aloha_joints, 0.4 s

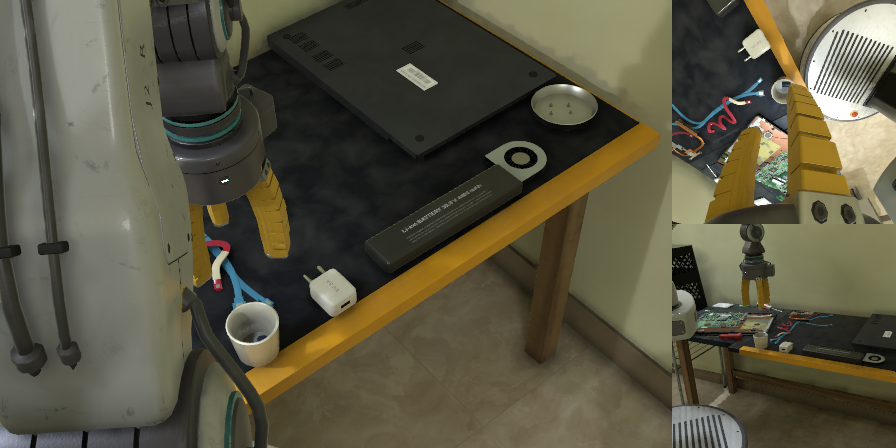R joints -11 33 128 19 71, 386 63 159, 0 0 -100, -87 -50 0, 61. Torso joints 330. Camera -100 -145 723, 67 15 -73, 15 -99 -7
[-0.188, 0.575, 2.233, 0.334, 1.234, 0.60, 0.330]

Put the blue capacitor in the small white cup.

done
